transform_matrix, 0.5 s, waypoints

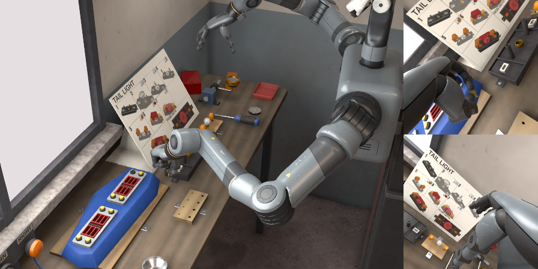R 561 -231 359, 0 0 -100, 100 0 0, 96, tips 17 -13 122, 29 106 123, 6 107 125, -18 107 121. L 616 153 91, 4 -4 -100, -84 55 -5, 0, tips 17 -33 107, 25 -55 109, 6 -44 65, -13 -41 58. Base. Camera 129 1464 1181, 23 -80 -56, -96 -28 1
right matrix: 0.000 1.000 0.000 0.561 1.000 0.000 -0.001 -0.231 -0.001 0.000 -1.000 0.359; gripper: 0.096; thumb: 0.017 -0.013 0.122; index: 0.029 0.106 0.123; middle: 0.006 0.107 0.125; ring: -0.018 0.107 0.121
left matrix: -0.547 -0.836 0.039 0.616 -0.837 0.546 -0.037 0.153 0.009 -0.053 -0.999 0.091; gripper: 0.000; thumb: 0.017 -0.033 0.107; index: 0.025 -0.055 0.109; middle: 0.006 -0.044 0.065; ring: -0.013 -0.041 0.058
base: 0.000 0.000 0.000

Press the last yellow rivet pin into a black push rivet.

right matrix: 0.000 1.000 0.000 0.561 1.000 0.000 0.000 -0.232 0.000 0.000 -1.000 0.360
left matrix: -0.546 -0.837 0.043 0.724 -0.838 0.545 -0.036 0.158 0.007 -0.055 -0.998 0.100; thumb: 0.018 -0.038 0.105; index: 0.025 -0.051 0.107; middle: 0.006 -0.045 0.064; ring: -0.013 -0.042 0.056
